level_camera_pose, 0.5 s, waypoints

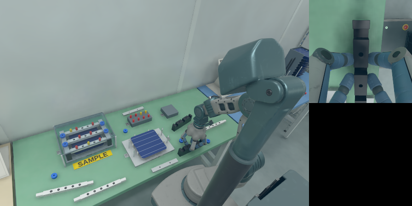R 297 871 697, 0 100 0, -25 0 -97, 35, tips 0 -26 158, 28 0 157, 0 28 158, -27 0 157. Base. Camera 921, 6 64 76, 100 -10 0
R574718424500600500475500403035t500500500i500500500m500500500r500500500 B500500500

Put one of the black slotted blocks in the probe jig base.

R574708424500600500474500403018t500516493i476500489m500477489r520500490
